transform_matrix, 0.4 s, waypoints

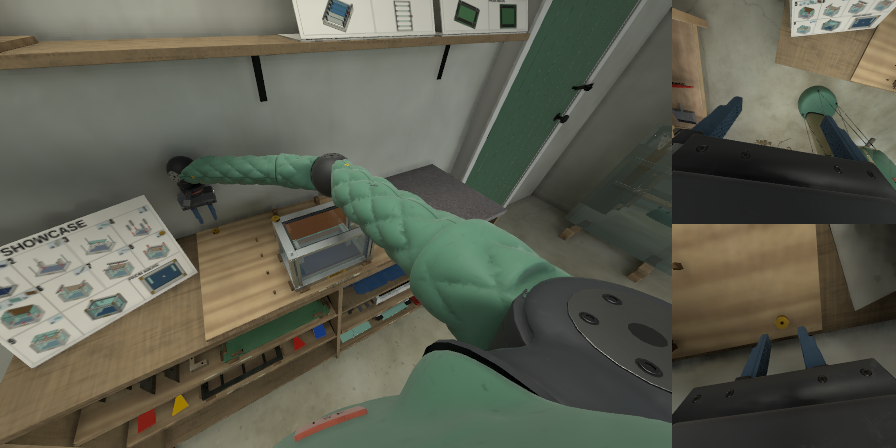R 931 117 949, -1 0 -100, -1 100 0, 38. L 496 602 1433, 0 0 -100, 0 -100 0, 110. Base. Head -27 43. Camera 137 -29 1534, 64 -33 -69, -45 -89 1
right matrix: -1.000 -0.014 -0.007 0.931 -0.014 1.000 0.002 0.117 0.007 0.002 -1.000 0.949; gripper: 0.038
left matrix: 1.000 0.000 -0.003 0.496 0.000 -1.000 -0.001 0.602 -0.003 0.001 -1.000 1.433; gripper: 0.110
base: 0.000 0.000 0.000
head: -0.470 0.756

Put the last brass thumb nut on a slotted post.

right matrix: -1.000 -0.008 0.000 0.936 -0.008 1.000 0.005 0.112 0.000 0.005 -1.000 0.879
left matrix: 1.000 0.000 -0.003 0.496 0.000 -1.000 -0.002 0.602 -0.003 0.002 -1.000 1.433
head: -0.467 0.755
